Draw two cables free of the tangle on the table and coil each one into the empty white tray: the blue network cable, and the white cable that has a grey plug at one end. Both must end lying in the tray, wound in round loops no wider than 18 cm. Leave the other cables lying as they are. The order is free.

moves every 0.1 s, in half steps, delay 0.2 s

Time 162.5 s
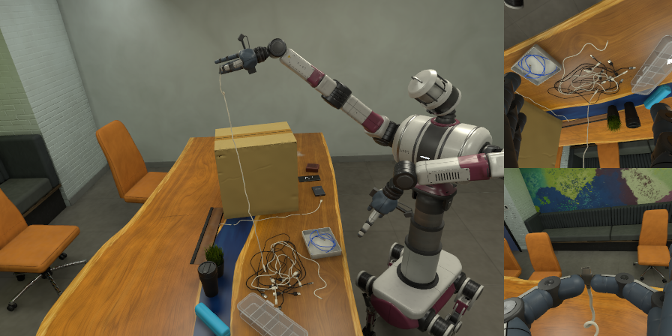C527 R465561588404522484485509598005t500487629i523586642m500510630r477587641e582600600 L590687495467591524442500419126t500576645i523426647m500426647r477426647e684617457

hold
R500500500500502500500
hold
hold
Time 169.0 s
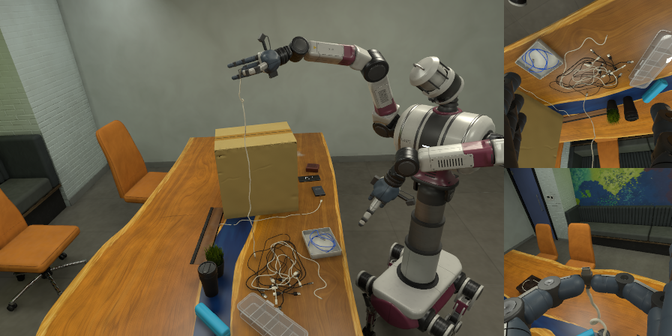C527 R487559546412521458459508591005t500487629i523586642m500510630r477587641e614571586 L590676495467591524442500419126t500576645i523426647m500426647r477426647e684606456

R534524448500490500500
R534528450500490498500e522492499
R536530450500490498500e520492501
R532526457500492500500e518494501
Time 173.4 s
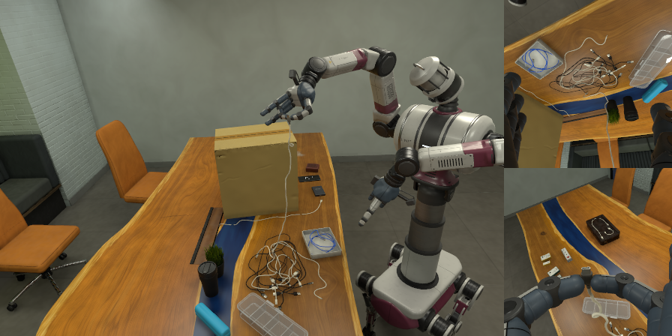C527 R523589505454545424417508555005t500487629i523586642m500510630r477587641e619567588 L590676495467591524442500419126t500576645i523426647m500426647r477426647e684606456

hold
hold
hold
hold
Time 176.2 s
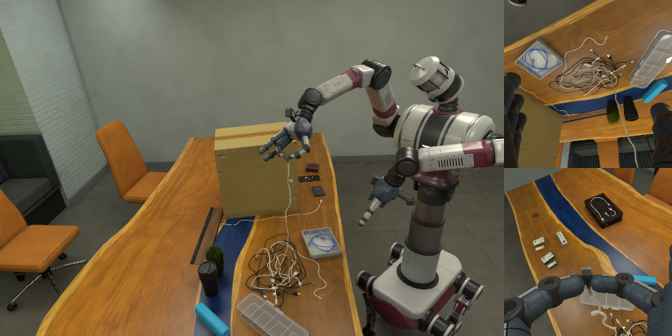C527 R519617492457555428417507555005t500487629i523586642m500510630r477587641e611577576 L590676495467591524442500419126t500576645i523426647m500426647r477426647e684606456

R497494474492500504500
R496488460488500507500
R496484448484500509500
R497482444482502509500
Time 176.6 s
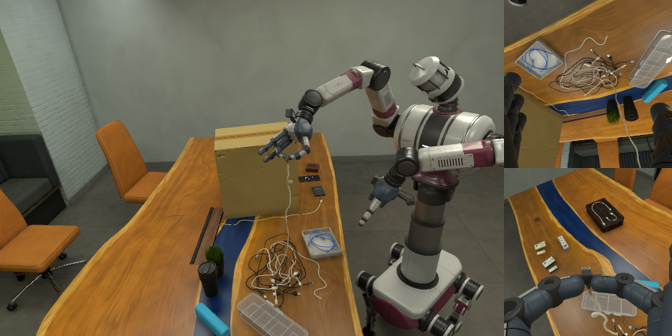C527 R519616488456551426416507554005t500487629i523586642m500510630r477587641e610577576 L590676495467591524442500419126t500576645i523426647m500426647r477426647e684606456

R497480444482502509500
R497478444481500511500e472520497
R495474446481500511500e468522499
R494470450479500511500e466522498
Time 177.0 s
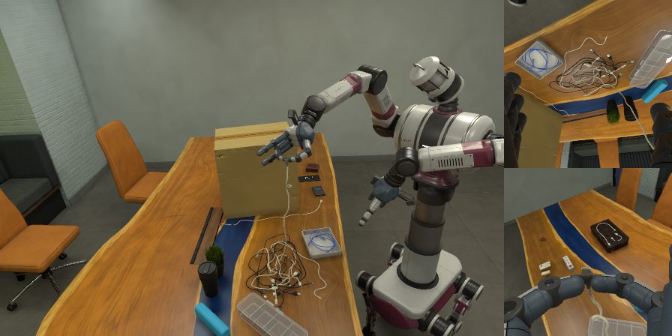C527 R518612476452538421416508554005t500487629i523586642m500510630r477587641e607581573 L590676495467591524442500419126t500576645i523426647m500426647r477426647e684606456

R496468452479500513500e462524504
R498464454479500513500e451530510
R496462456479500511500e445538511
R494466466482500509500e452538508
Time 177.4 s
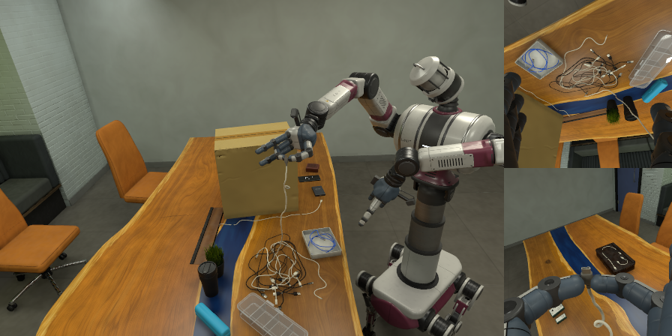C527 R517605465450522417416508553005t500487629i523586642m500510630r477587641e600586573 L591676495466591524442500419126t500576645i523426647m500426647r477426647e684606456

R495474476486500507500e464532502
R499488488e480520501
R500496496496498502500e490508502
hold
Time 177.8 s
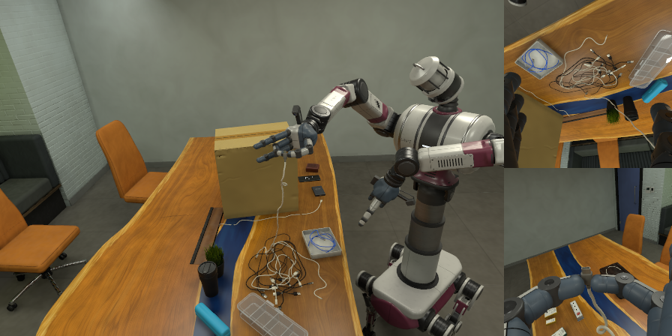C527 R516599458448510415415509552005t500487629i523586642m500510630r477587641e592593574 L590676495467591524442500419126t500576645i523426647m500426647r477426647e684606456

hold
hold
hold
hold
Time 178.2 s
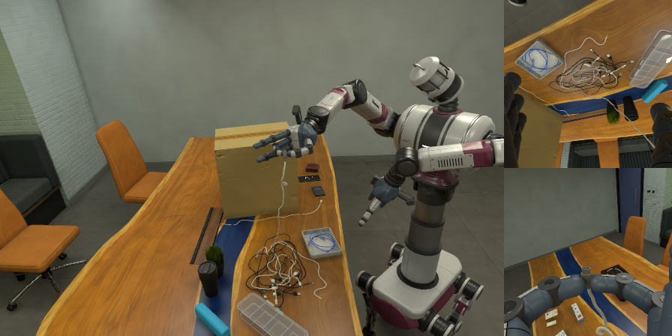C527 R516598458449509414415509552005t500487629i523586642m500510630r477587641e590594574 L590676495467591524442500419126t500576645i523426647m500426647r477426647e684606456

hold
hold
hold
hold
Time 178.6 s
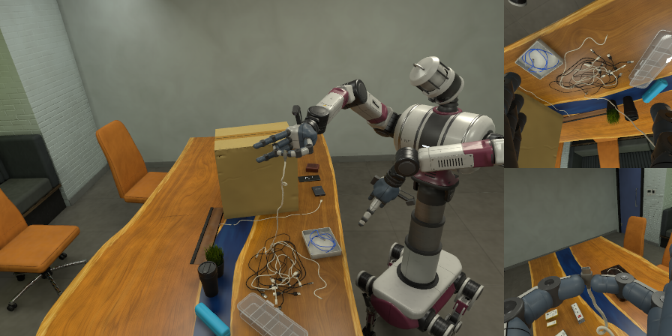C527 R516598458449509414415509552005t500487629i523586642m500510630r477587641e590594574 L590676495467591524442500419126t500576645i523426647m500426647r477426647e684606456

hold
hold
hold
hold
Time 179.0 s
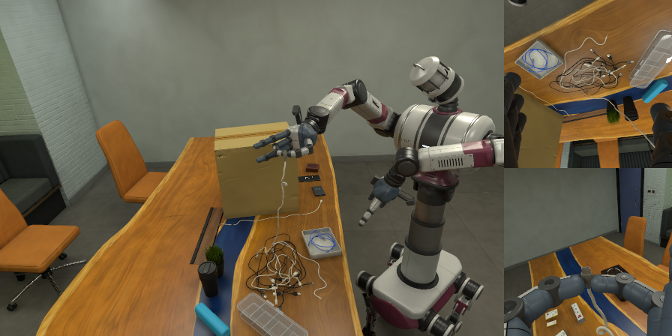C527 R516598458449509414415509552005t500487629i523586642m500510630r477587641e590594574 L590676495467591524442500419126t500576645i523426647m500426647r477426647e684606456

hold
R502496494498500498500
R507494488496500496500
R513492481492498492500
R515488477490498490500
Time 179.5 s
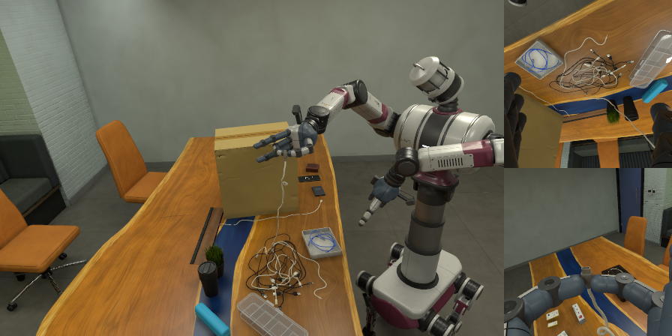C527 R516598458449509414415510552005t500487629i523586642m500510630r477587641e591594573 L590676495467591524442500419126t500576645i523426647m500426647r477426647e684606456

R513486477489498487500
R513486477491498488500
R511490480492498490500
R511492484494500494500
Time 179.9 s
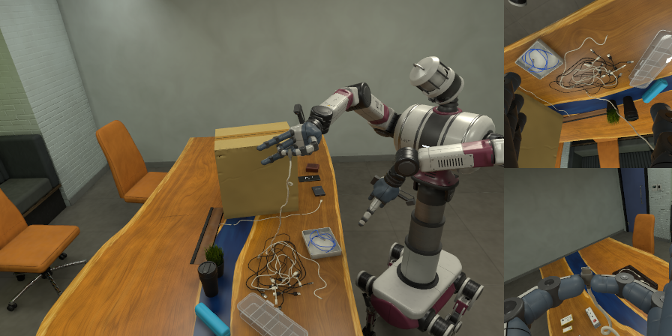C527 R519595453451506413415521549005t500487629i523586642m500510630r477587641e593595569 L590676495467591524442500419126t500576645i523426647m500426647r477426647e684606456

R504496492496500498500
hold
hold
hold
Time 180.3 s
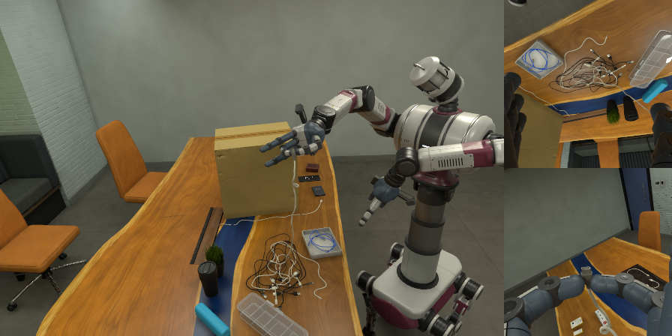C527 R521594450452505412416526548005t500487629i523586642m500510630r477587641e596597565 L591676495467591524442500419126t500576645i523426647m500426647r477426647e684606456

hold
hold
hold
hold
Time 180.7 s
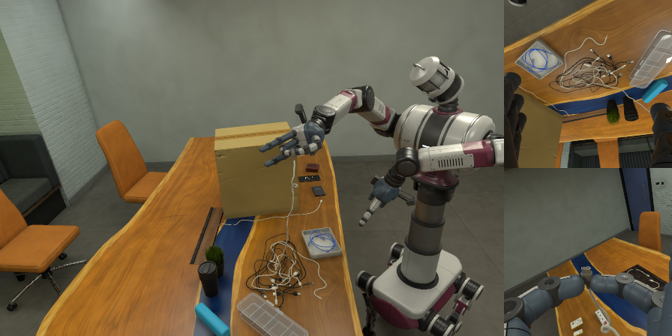C527 R521594450452505412416526548005t500487629i523586642m500510630r477587641e595597565 L591676495467591524442500419126t500576645i523426647m500426647r477426647e684606456

hold
hold
hold
hold
